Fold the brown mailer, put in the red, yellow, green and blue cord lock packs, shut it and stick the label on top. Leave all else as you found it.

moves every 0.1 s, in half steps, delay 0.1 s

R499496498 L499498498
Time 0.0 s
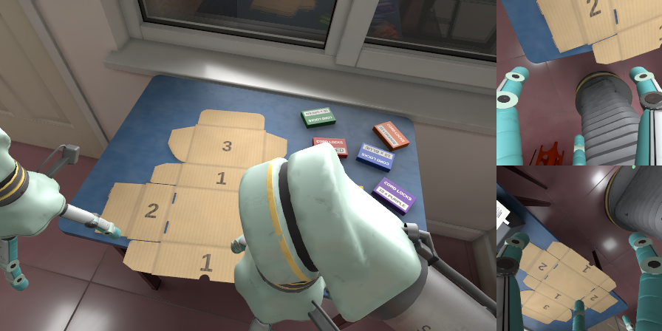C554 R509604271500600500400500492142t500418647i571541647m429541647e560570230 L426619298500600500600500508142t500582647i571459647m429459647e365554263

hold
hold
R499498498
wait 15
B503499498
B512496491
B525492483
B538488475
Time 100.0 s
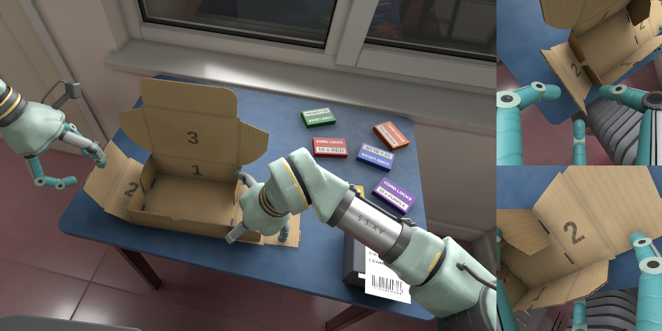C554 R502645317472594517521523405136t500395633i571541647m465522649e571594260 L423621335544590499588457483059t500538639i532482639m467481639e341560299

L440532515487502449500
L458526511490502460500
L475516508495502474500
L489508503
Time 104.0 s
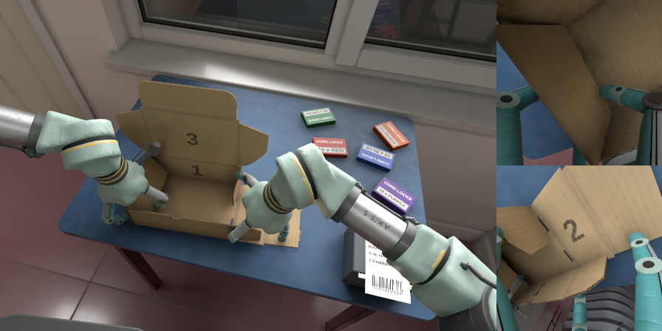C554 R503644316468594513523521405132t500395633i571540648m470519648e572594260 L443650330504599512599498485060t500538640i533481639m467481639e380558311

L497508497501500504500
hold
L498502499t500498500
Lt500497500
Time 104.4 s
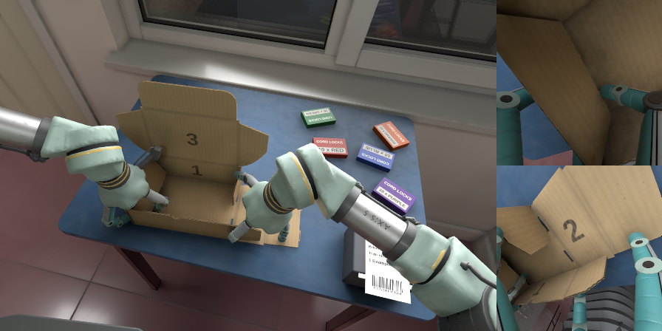C554 R503644316468594513523521405131t500396633i571540648m470519648e572594260 L442652330502599512599500485061t500539640i533481639m467481639e382558311

hold
Lt500498499i493504493m508504494
L496500501i489506493m511506494
L496502501m510506495
Li492505498m508504498
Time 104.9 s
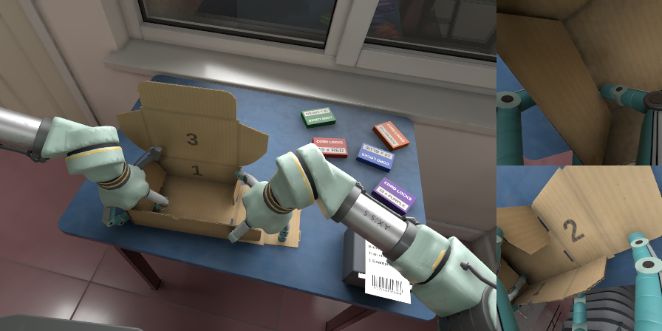C554 R503644316468594513523521405131t500396633i571540648m470519648e572594260 L442652330502599512599500485049t500540640i525485634m475486634e382558311

Li489506499m511507499
Li489506500m511506500
Li489506500m510506500
L499500502t500488495i497502496m503502496
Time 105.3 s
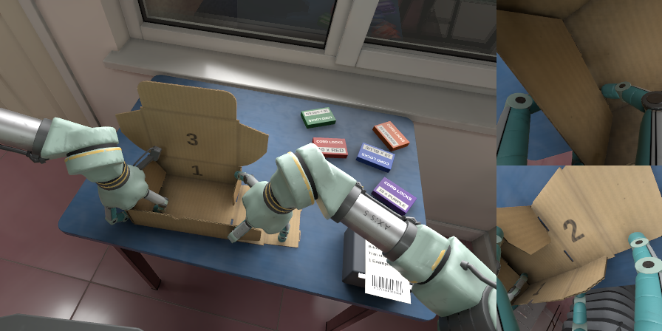C554 R503644316468594513523521405131t500396633i571540648m470519648e572594260 L442652330502599512599500485033t500541640i514492633m486492633e382559311

L500502500t500478490i490506489m510506488
Lt500470484i484510481m517511480
Lt500473486i483511483m517512482
Li481513485m519514485
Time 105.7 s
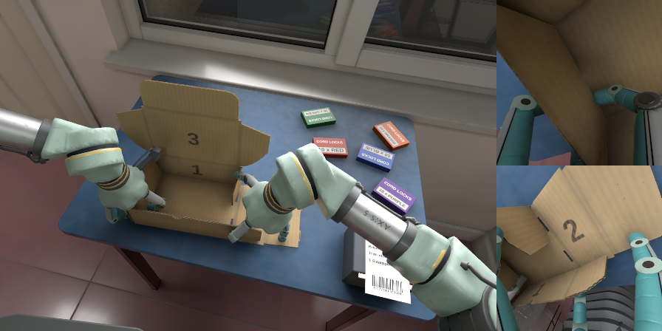C554 R503644316468594513523521405131t500396633i571540648m470519648e572594260 L441653330501599512599501485013t500526633i507494626m494494625e381559311

L504498499t500482488i480512486m519512487
Lm520512486
L506498500t500479487i479512483m521513483
Lt500478485i478513481m522513481
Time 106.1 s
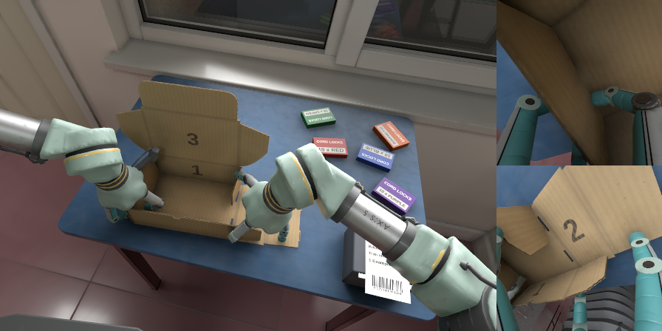C554 R502644316468594513523521405131t500396633i571541648m471519648e572594260 L441653330501599512599501485009t500524634i507496629m495496629e381559311

Lt500477484i477513480
Lt500479485i478512481m521513481
Lt500482488i480511483m519512483
Lt500485490i482510485m517510485
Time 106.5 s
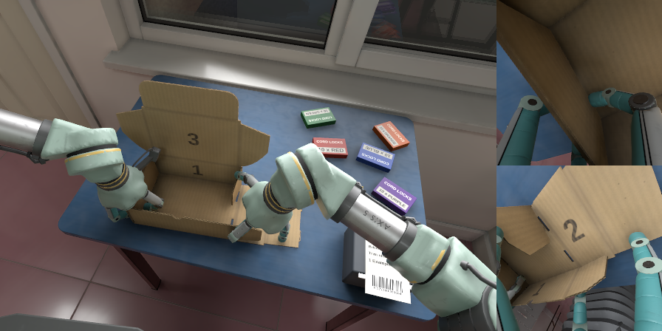C554 R503644316468594513523521405131t500396633i571541648m471519648e572594260 L441653330501599512599501485006t500521634i506497631m495497631e381559311

Lt500487492i485509488m514509488
Lt500490494i488507491m512507491
L504500499t500491494i489506492m510507492
L504502499t500491494i490506493m509506493
L504506499t500492494
L504508499t500492495i491506494m508506494
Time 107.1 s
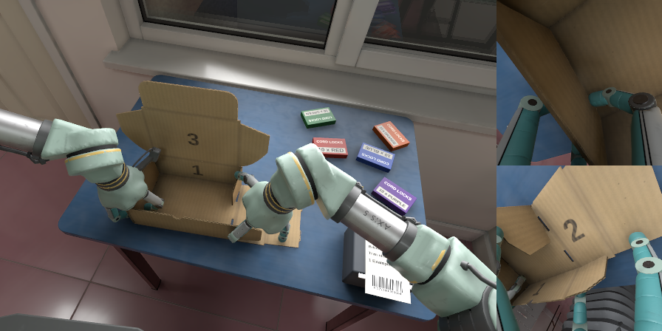C554 R503644316468594513523521405131t500396633i571541648m471519648e572594260 L441654330501599512599501485007t500522635i506496632m496496632e381559311

L504510499
L504512499i490506493m509506493
Lt500491495
Li488507491m511507491
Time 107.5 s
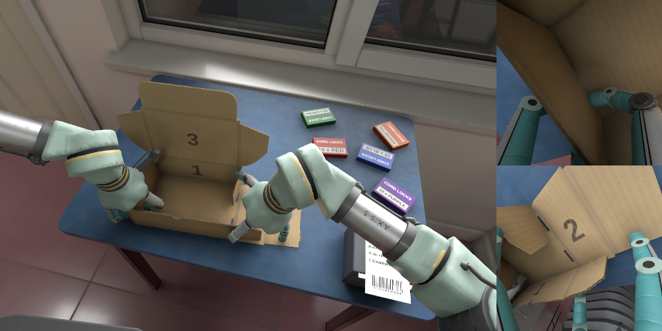C554 R503644316468594513523521405131t500396633i571541648m471519648e572594260 L441654330501599512599500485007t500522634i506496632m495496632e381560311

Lt500490495m512508491
Lt500489495i487508490m513509490
hold
hold
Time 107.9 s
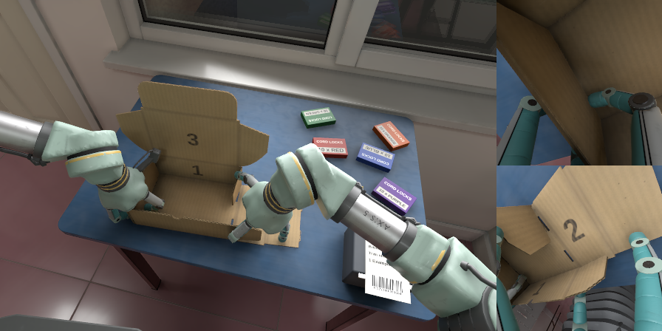C554 R503644316468594513523521405132t500396633i571541648m471519648e572594260 L441654330502599512599500485007t500521633i506496632m495496632e381560312

Lt500490495
L504502499t500495497i493504495m507505495
L504492499t500501500i499500500m501500500
L504488499t500502500i501499500m499499500
L502488499t500502500i502499500m498499500
Lt500502499i503499499m497499499
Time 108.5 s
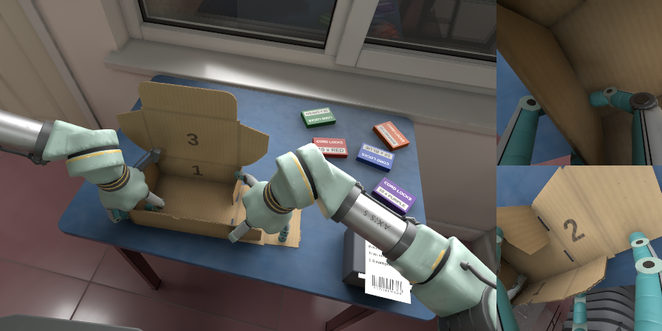C554 R503644316468594513523521405132t500396633i571541648m471519648e572594260 L441654330501599512599500485010t500523634i507495633m494495633e381560311

Lt500506500i510495499m489495499
Lt500506498i513493499m485493499
Li511495500m487494500
Li505498500m494498501
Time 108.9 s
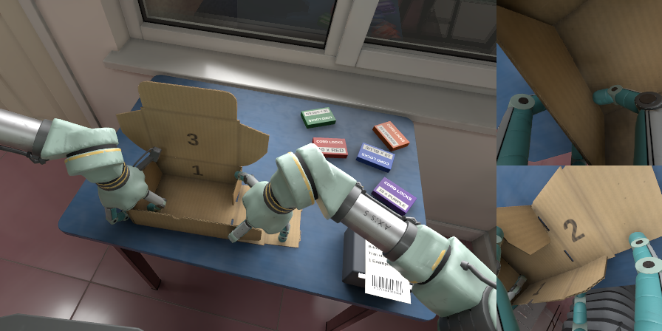C554 R503644316468594513523521405131t500396633i571541648m471519648e572594260 L442653330502599512599500485027t500530634i515491632m486491632e381559311

Lt500500499m499500501
L499498502t500499499
L498498501t500498499
Lt500497499
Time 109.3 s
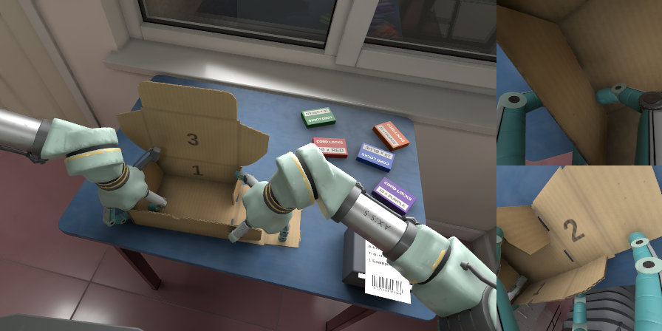C554 R503644316468594513523521405131t500396633i571541648m471519648e572594260 L442653330502599512599500485036t500532633i520488632m480488633e381559311

Lt500496499
hold
Lt500496499
Lt500497500
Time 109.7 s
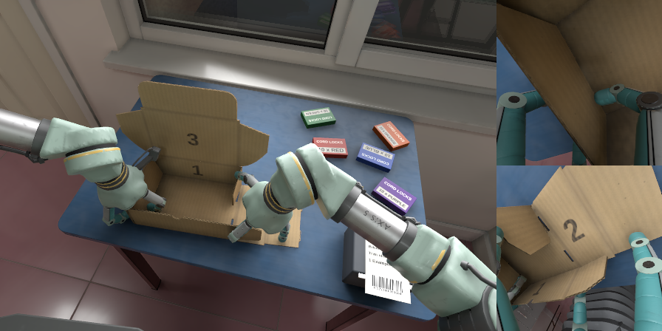C554 R503644316468594513523521405131t500396633i571541648m471519648e572594260 L441653330502599512599500485035t500530632i520488632m480488633e381559311

Lt500497500
hold
L500498500t500503502i506497500m494496500
L496490501t500510512i513492508m486492508
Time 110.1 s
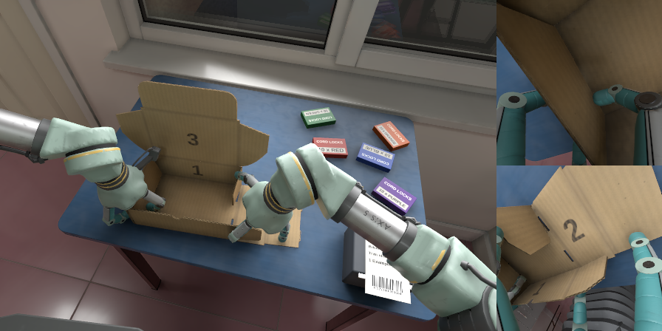C554 R503644316468594513523521405131t500396633i571541648m471519648e572594260 L441653330502599512599500485034t500528633i520488632m480488633e381559311

L494480500t500527516i518489514m481489514
L489468501t500534511i517490511m483491511
L489466501t500529503i514492506m487493506
L491474502t500516498i508496502
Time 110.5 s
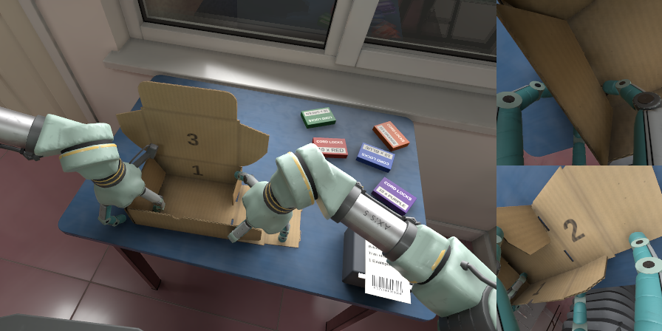C554 R503644316468594513523521405131t500396633i571541648m471519648e572594260 L440650330502599512599500484077t500553648i538478644m462478645e380557311

Lt500503497
Lt500496498
Lt500492499m499499500
Lt500490499
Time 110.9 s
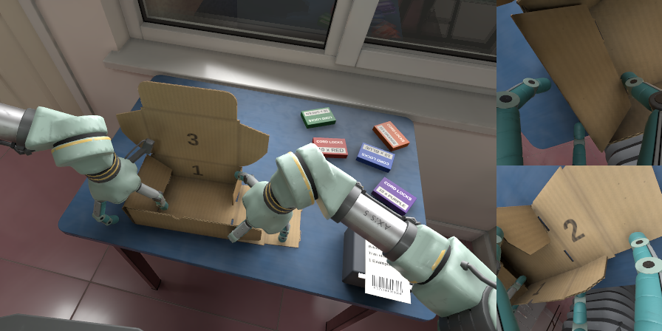C554 R503644316468594513523521405131t500396633i571541648m471519648e572594260 L439647330502599512599500484099t500569645i545474646m456474646e378555310

Lt500488500
Lt500487501
Lt500487501
Lt500487501
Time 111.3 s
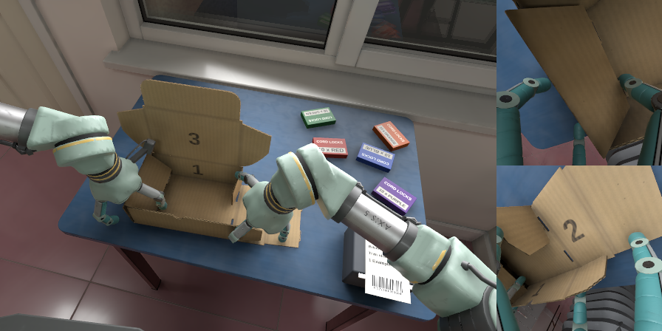C554 R503644316468594513523521405131t500396633i571541648m471519648e572594260 L440647330501599512599501484097t500565644i545474646m455474646e379555310

Lt500487501
Lt500487501
Lt500487501
Lt500488501
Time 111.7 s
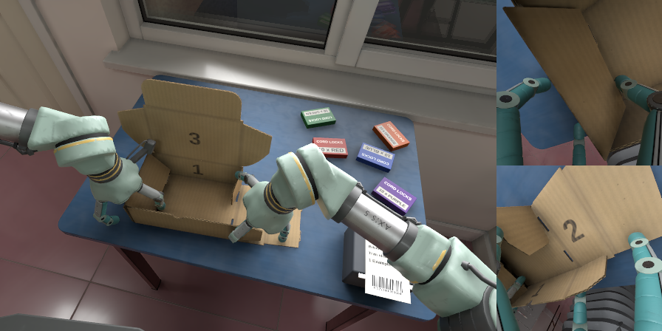C554 R503644316468594513523521405131t500396633i570540648m471519648e572594260 L440647330501599512599501484093t500559646i545474646m455474646e379555310

Lt500495501
Lt500498500
Lt500500501
L499498502501502502500t500502500
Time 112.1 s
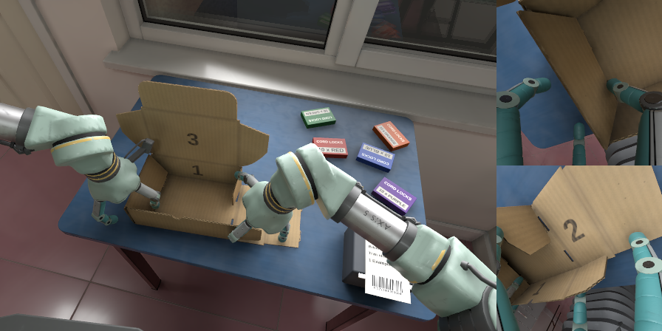C554 R503644316468594513523521405131t500396633i571541648m471519648e572594260 L439647330502599512599500485087t500551647i545474646m455474646e378555310

L496494505506512510500t500503500
L494486509514524518500t500504500
L490470514525540530500t500503500
L489458516534552536500t500502500
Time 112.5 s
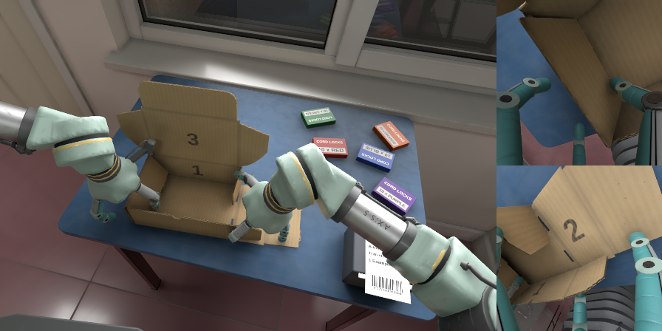C554 R503644316468594513523521405131t500396633i571541648m471519648e572594260 L438646331497599516597506477090t500556647i545474646m455474646e380553310

L491458518538560535500t500501499
L495466517538564529500
L498474516537566523500t500499500
L500480515532564519500e506478491
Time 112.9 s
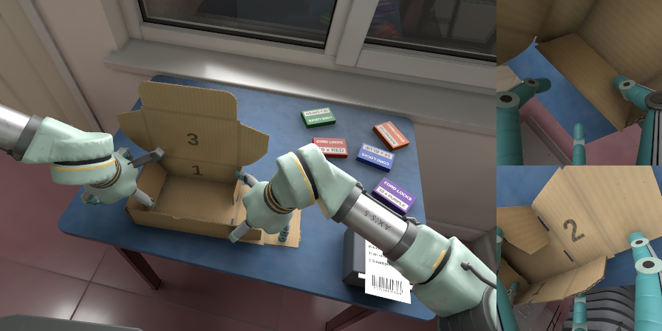C554 R503644316468594513523521405131t500396633i571541648m471519648e572594260 L437640335489592538582530452093t500560646i545474646m455474646e388543307

L504484516521560516500e493490496
L508492515508556515500t500496500
L508496515500548515500t500495500
L507500512494542513500e481508503
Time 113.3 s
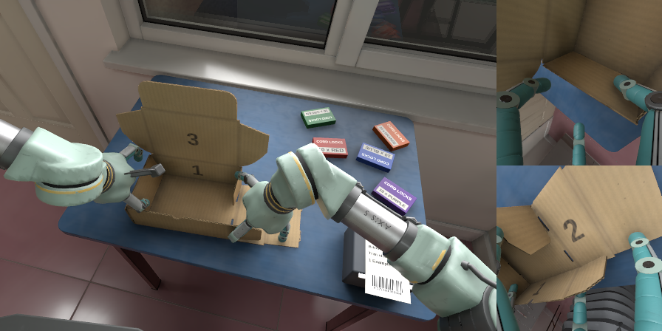C554 R503644316468594513523521405131t500396633i571541648m471519648e572594260 L438637338497586551557543430094t500560646i545474646m455474646e388540305

L504504509487530509500t500495500e473518507
L500508508479518507500t500494500e470524511
L496510505478510504500
L495508505482506504500
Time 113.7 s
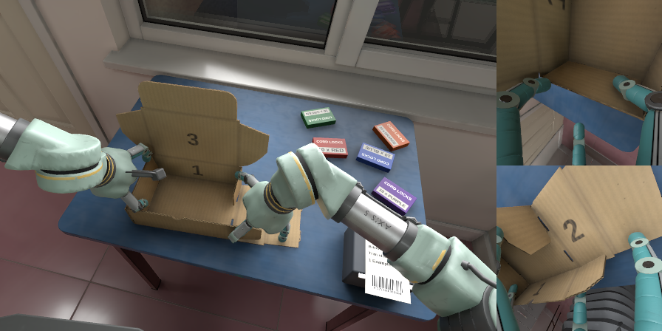C554 R503644316468594513523521405131t500396633i571541648m471519648e572594260 L440638339500589545546540421093t500560646i545474646m455474646e385541306

L495508503484504504500t500493500
L493510502486504505500t500491500i494504500m506504500
L493512502484502504500t500487500i488507500m511507499
L491514504484502504500t500484499i484510499m514508498
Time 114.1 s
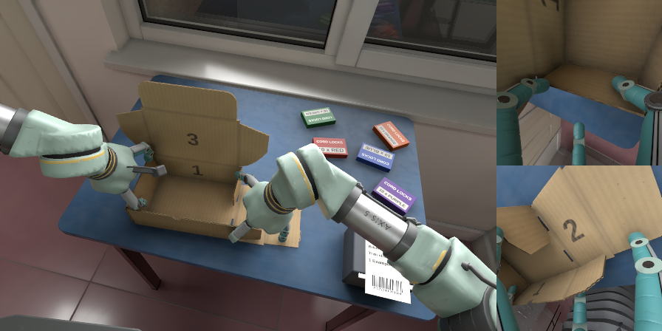C554 R503644316468594513523521405131t500396633i571540648m471519648e572594260 L440638339500592540543536417091t500558646i545472646m458475646e384543306

L491518504482502504500t500486500i487510500m508505499
L489520503482502505500t500489500i492508501m500500501
L487524503482500505500t500493500i495506501m494497501
L487526503481500507500t500495500i493508501m497498501
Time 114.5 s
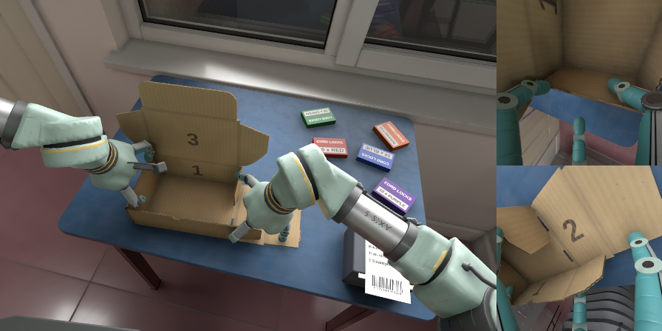C554 R503644316468594513523521405131t500396633i570540648m470519648e571594260 L440638339501594535542532415080t500553647i543472645m466481646e383543307

Li494507501m498499500
Lt500496500i495506502m499499500
Lt500497500m498499500
Li495505502m498498500
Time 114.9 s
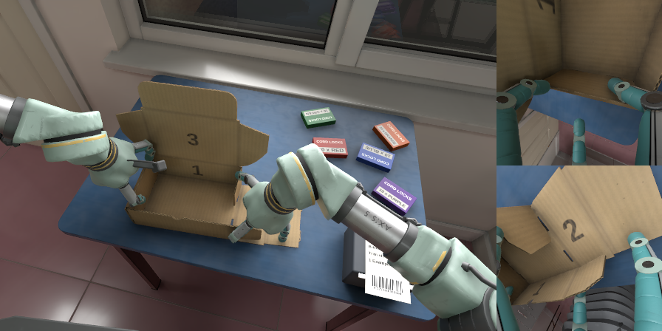C554 R503644316468594513523521405131t500396633i570540648m470519648e571594260 L440638339501594533541530414082t500552647i544472644m463479646e383544307

Lm498499500
Li495504502
hold
Lt500498500
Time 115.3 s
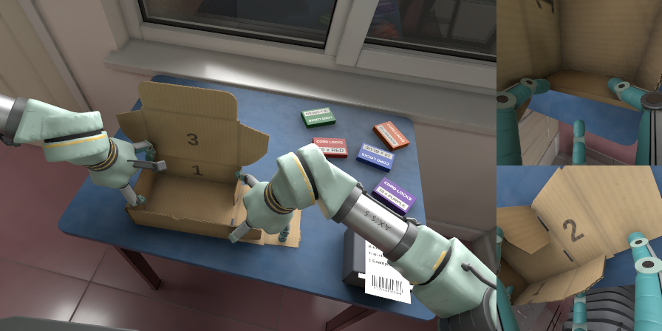C554 R503644316468594513523521405131t500396633i570540648m470519648e571594260 L440638339501595533540529413084t500553647i545473644m461478646e383544307

L488526499488496505500
L488530499486494507500i495504503m499499501
L487532501484492506500
L487536501482492505500m499499500
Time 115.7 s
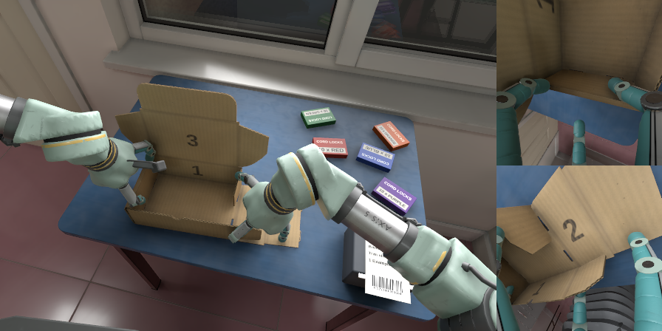C554 R503644316468594513523521405130t500396634i571540648m471519648e571594260 L440638339501595532541529414085t500553647i545473644m460477647e382544307

hold
hold
hold
L487540501
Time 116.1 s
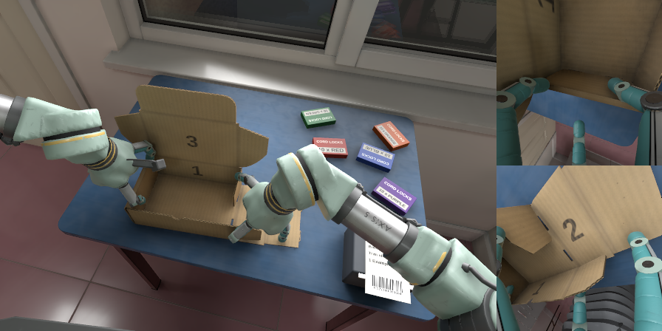C554 R503644316468594513523521405130t500397634i571539648m471518648e571594260 L440638339502595531542527414086t500553647i546473644m460477646e382545307

L487544501485494508500
L487548501
L487550501
L487550503
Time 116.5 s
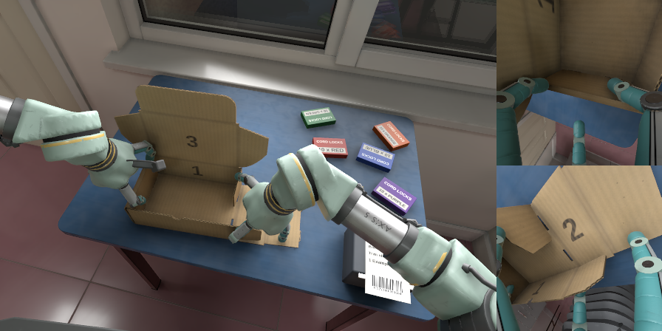C554 R503644316468594513523521405129t500397634i571539648m471518648e571594260 L440639339502595531543528414086t500552647i547472643m460477646e382545307

hold
hold
Ri500502498 L487538503493498511500
Ri504507495m505496498 L485528502503502511500
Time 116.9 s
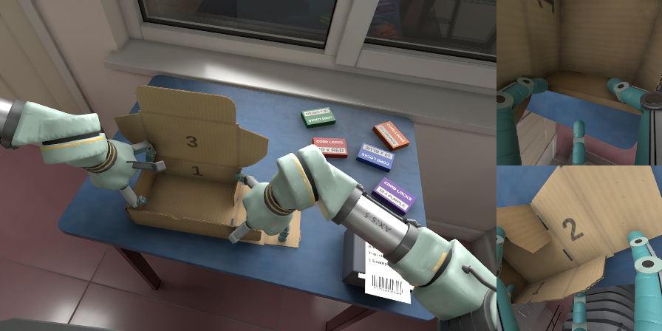C554 R503644316468594513523521405129t500397634i571539648m471518648e571594260 L440639339503595532543528414086t500552647i547472643m460477646e382545307

Ri504509494m506496497 L487520501510506509500e508504502
Ri502510495 L487512503510508509500e497510503
Ri500511497m505496498 L487510501506506508500e493514504
Ri497510500 L487510501500502506500
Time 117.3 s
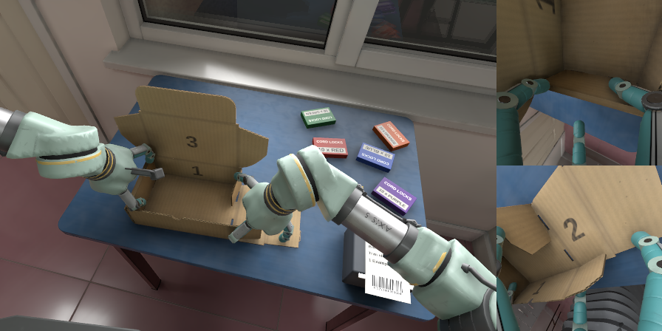C554 R502644316467593514523522405130t500397634i573541644m473518646e572594260 L440639339503591541539536415086t500554647i545472646m460477646e382544307

Ri487505505 L487512501494500507500
L487514503490500506500
L486518505488502507500
L486520505486502507500
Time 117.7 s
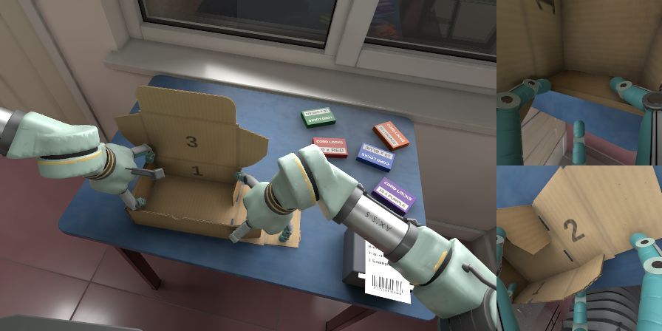C554 R503644316468594513524522405128t500397635i570541646m473518646e572594260 L440639340503592540537536414086t500556647i544473646m460477646e381546307

L484522506483502508500
L484524506483502508500
L484526504483500508500
hold
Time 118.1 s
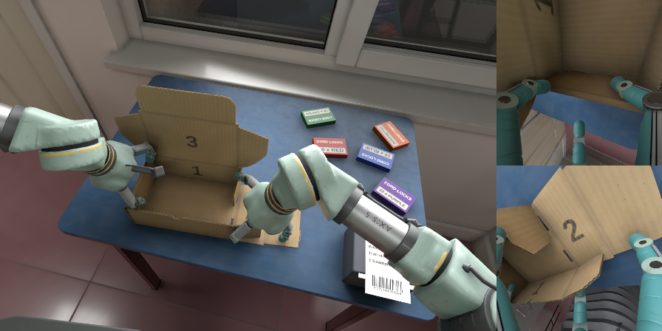C554 R503644316468594513524522405127t500397635i570541647m474518646e572594260 L440639340503593537536534413087t500557647i543473645m460477646e380546307

Lt500495500i501502502m496498500
hold
Li497504502m501500500
Lt500494500i495505502m503502500
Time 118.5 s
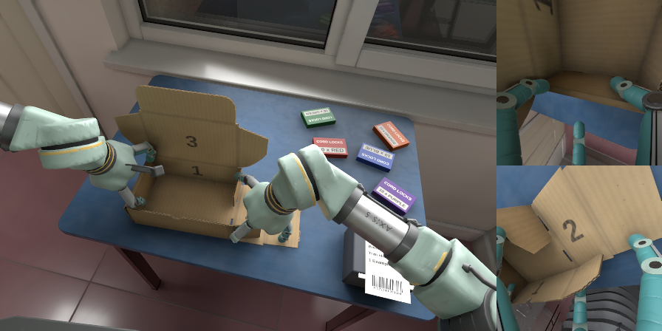C554 R503644316468594513524522405126t500397635i568541647m474517646e571594260 L440639340503593536536533413090t500556647i546472645m457475646e380546307

Lt500491500i489508501m508504500
L486518498496496505500m506503500
L488508497506488502500t500493500i491507501m503502500
L491498494515478498500t500494500i492507501m499500500
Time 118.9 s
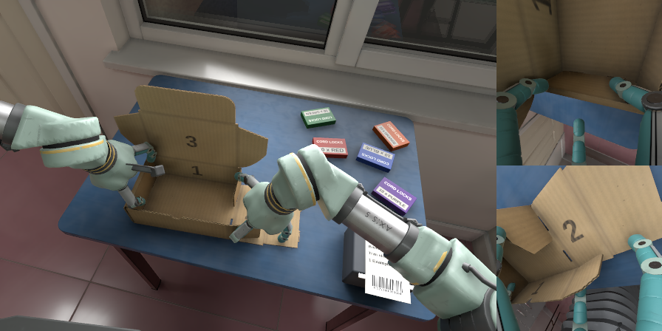C554 R503644316468594513524522405126t500397635i568542647m474517646e572594260 L440639340503593536537532413085t500555647i546471645m464478646e380546308

L494488490524468496500t500495500i492506501m498499500
L498482485522456494500t500496500i492502500m498499500
L499482479515448492500i492500500m498499500
L504488478505448489500
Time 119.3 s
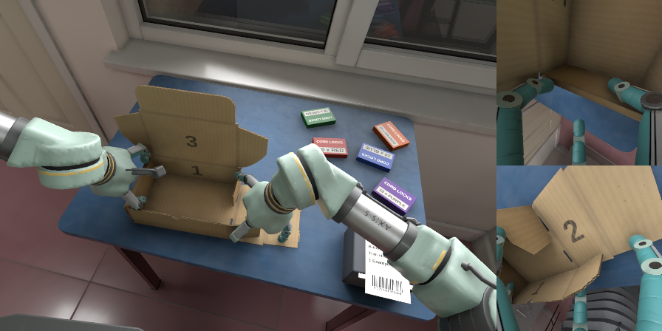C554 R503644316468594513524522405127t500397635i568543647m474518646e572594260 L439638339498589546552541425079t500552647i541477646m462478646e383545307

L503494480500456492500t500501500i505497500m493496500
L504498486498470493500
L502498492499484498500
L501500498
